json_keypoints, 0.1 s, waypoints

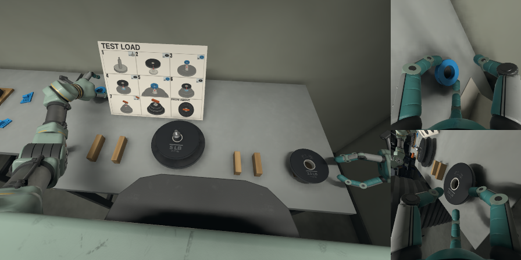R 350 -450 92, 17 82 -54, -11 -53 -84, 56, tips 0 -36 147, 31 18 147, -32 18 147. L 696 524 41, 80 0 -60, 60 -1 80, 67, tips 0 47 147, 35 -19 148, -34 -18 148. Base. Head 5 56. Camera 96 5 625, 55 5 -83, 8 -100 0
{"right": {"points": [330.2, -548.6, 157.4, 354.6, -429.6, 124.4, 346.0, -469.8, 60.5], "thumb": [0.0, -35.7, 146.6], "index": [31.1, 18.0, 146.8], "middle": [-31.6, 18.1, 146.7]}, "left": {"points": [600.1, 524.1, 112.8, 722.3, 524.0, 75.9, 670.0, 524.8, 5.9], "thumb": [0.0, 46.9, 146.9], "index": [34.6, -18.9, 147.6], "middle": [-33.9, -18.5, 148.1]}, "base": [0.0, 0.0, 0.000], "head": [0.080, 0.978]}

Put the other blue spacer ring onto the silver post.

{"right": {"points": [329.6, -548.2, 157.4, 354.0, -429.3, 124.2, 345.3, -469.5, 60.5], "thumb": [0.0, -36.2, 146.4], "index": [30.9, 18.0, 146.8], "middle": [-31.1, 18.2, 146.1]}, "left": {"points": [508.1, 543.9, 203.3, 623.6, 521.3, 160.3, 581.0, 530.1, 102.3], "thumb": [0.0, 47.0, 146.9], "index": [30.9, -18.9, 147.7], "middle": [-29.1, -17.5, 147.7]}, "base": [0.1, 0.0, 0.000], "head": [0.086, 0.961]}
